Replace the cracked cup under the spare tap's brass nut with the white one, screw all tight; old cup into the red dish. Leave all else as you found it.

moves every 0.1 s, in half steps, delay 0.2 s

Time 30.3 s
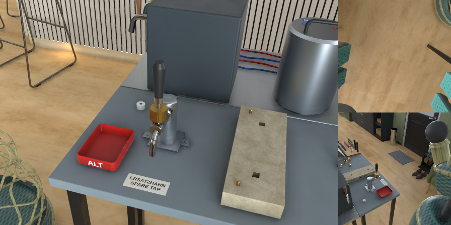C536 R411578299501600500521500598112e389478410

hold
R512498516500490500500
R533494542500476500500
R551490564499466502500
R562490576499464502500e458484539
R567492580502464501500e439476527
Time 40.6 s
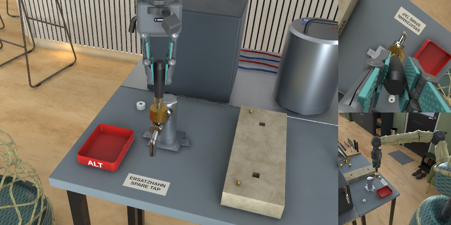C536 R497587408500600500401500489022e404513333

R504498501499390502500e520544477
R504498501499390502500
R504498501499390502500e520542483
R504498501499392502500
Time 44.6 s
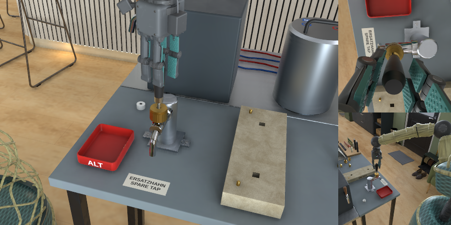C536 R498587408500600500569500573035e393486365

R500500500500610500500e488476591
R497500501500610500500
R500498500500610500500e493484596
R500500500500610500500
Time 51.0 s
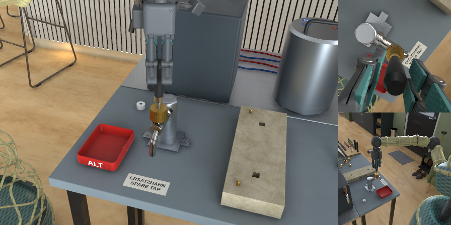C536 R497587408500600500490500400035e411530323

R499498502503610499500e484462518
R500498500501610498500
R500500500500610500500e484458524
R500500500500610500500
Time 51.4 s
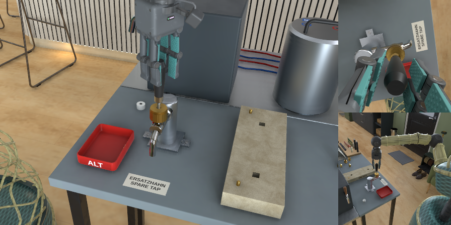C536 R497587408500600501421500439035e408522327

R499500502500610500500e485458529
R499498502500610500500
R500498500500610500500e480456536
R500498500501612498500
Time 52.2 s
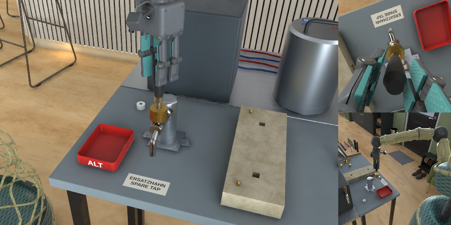C536 R497587408500600500446500584035e400502341

R498498499500610500500
R500500500501610498500e481458565
R499498502501610498500
R499498502500610500500
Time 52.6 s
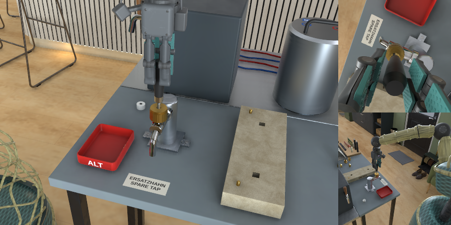C536 R498587408500600500526500597036e396492354

R500500500500610500500e485464581
R500500500500610500500
R498500499500610500500e487470588
R500498500500610500500
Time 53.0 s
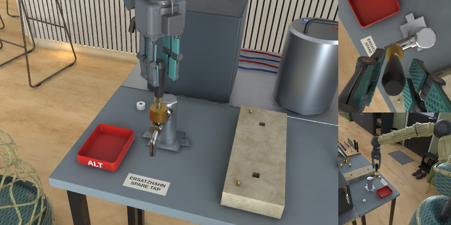C536 R498587408500600500588500547035e392484371

R500500500500610500500e491480596
R500500500498610499500
R500500500498610499500e494492599
R499498502500610500500
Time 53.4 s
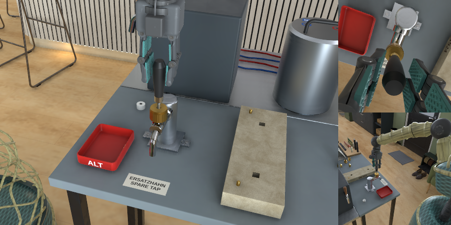C536 R498587408500600501594500466035e389478390

R500500500500610500500
R500500500498608499500e500508601
R499498502498576499500
R498500499500532500500
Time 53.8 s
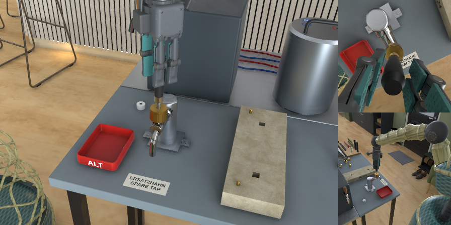C536 R498587408500600500539500408035e389478412

hold
R501500498500500500464
hold
R499500502
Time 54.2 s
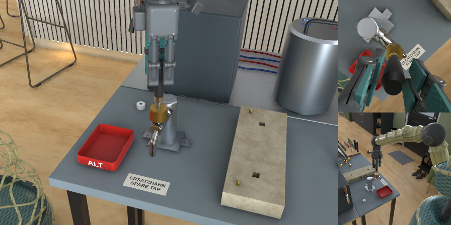C536 R498587408500600500515500401035e389479421

hold
hold
R500500500500468500500
R500500500500422500500
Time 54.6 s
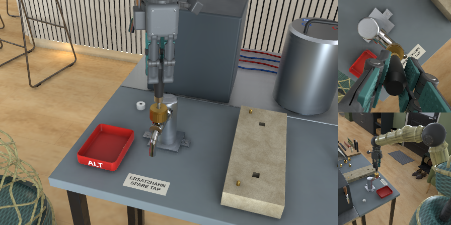C536 R498587408500600500515500401022e389479421

R500500500500396500500e499492403
R500500500502390501500
R500500500502390501500
R500500500502390501500e507508391
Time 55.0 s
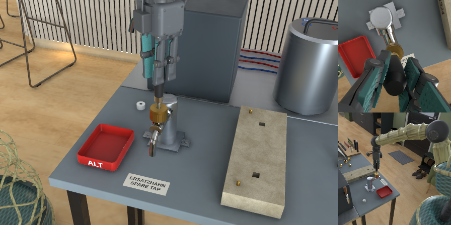C536 R498587408500600499567499426022e388477410

R500500500501390503500
R500500500501390503500
R499500502501390503500e514528397
R499500502501388503500
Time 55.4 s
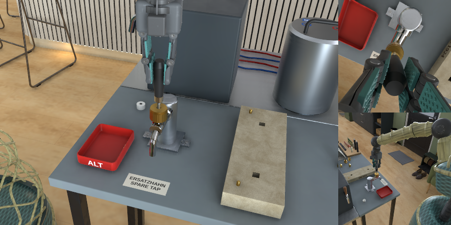C536 R498587408501600499600499499022e389478388

R500500500501388503500
R499500502501390503500e520540410
R499500502501390503500
R501500503502390501500e521546421
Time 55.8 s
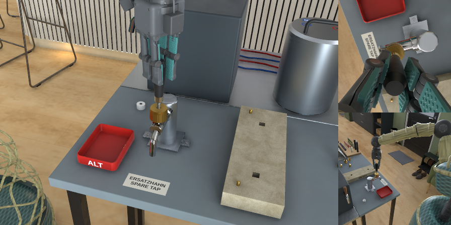C536 R497587408500600499568500573022e392484368

R501500503500390500500
R501500503500390500500e522552431
R501500503501390503500
R501500503501390503500
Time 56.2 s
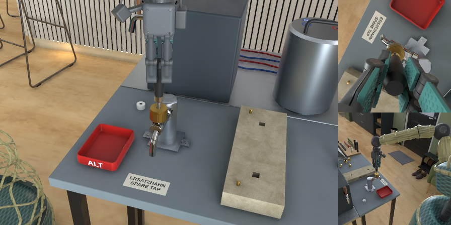C536 R497587408500600499492501600022e396494352

R501500503500390500500e521550448
R501500503500390500500
R499500502501390503500e520550458
R501500503499390502500
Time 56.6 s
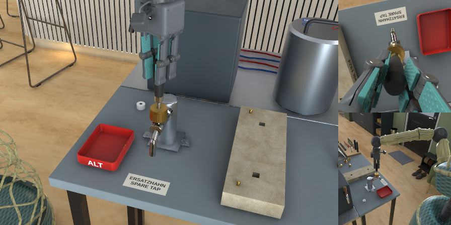C536 R497587408500600500416500554022e402507337

R501500503499388502500e520550464
R501500503499388502500
R501500503501390503500e520546471
R499500502499390502500
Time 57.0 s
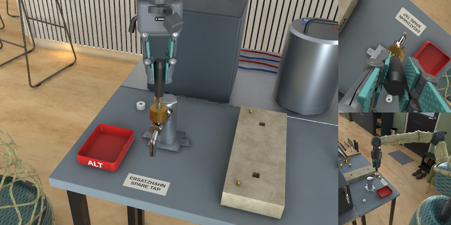C536 R497587408500600499401500484022e405514331

R499500502499390502500e517544478
R499500502499390502500
R501500503499390502500e518542483
R501500503499392502500
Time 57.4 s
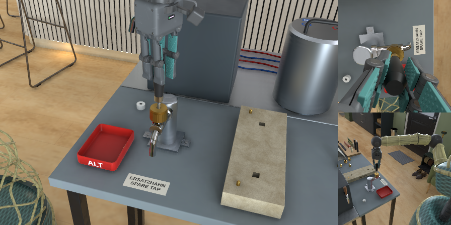C536 R497587408500600500445500417022e408524326

R499500502499394502500e516536488
R499500502497396501500
R499500502497418501500e513528493
R499500502500460500500
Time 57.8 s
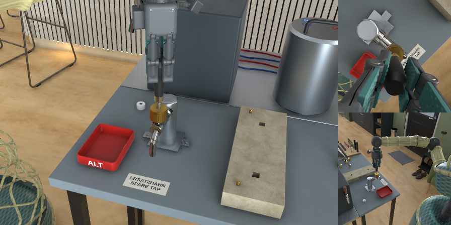C536 R497587408500600500522500402022e412532322

R501500503500490500500
hold
hold
R499500502500500500513
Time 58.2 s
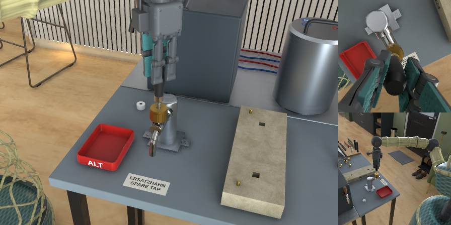C536 R497587408500600500547500412022e413536321

hold
hold
hold
R500500500500524500500
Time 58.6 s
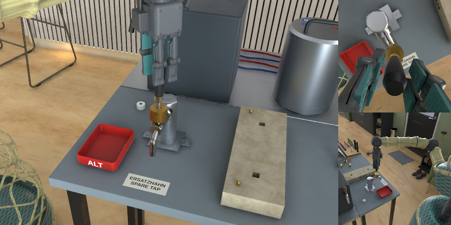C536 R497587408500600501547500412035e413536321

R500500500500568500500
R499500502500598500500e490468512
R499498502500606500500
R500500500500608500500e485464514
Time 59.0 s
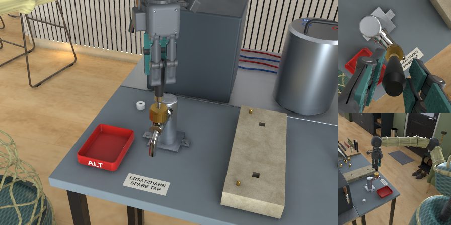C536 R497587408500600500516500401035e412533322

R500498500503608499500
R499498502501608498500e484464516
R499498502500608500500
R501500503500608500500
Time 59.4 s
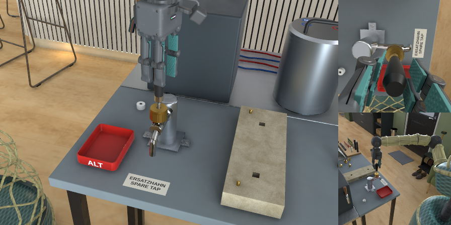C536 R497587408500600500440500420035e409525325

R500498500501608498500e482460524
R500498500501608498500
R500500500502608501500e483458528
R499498502502608501500
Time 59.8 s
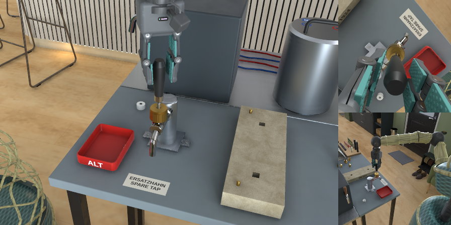C536 R497587408500600500400500498035e405514332

R499498502500608500500e483456534
R500498500500608500500
R500500500500608500500e480454542
R500498500500608500500
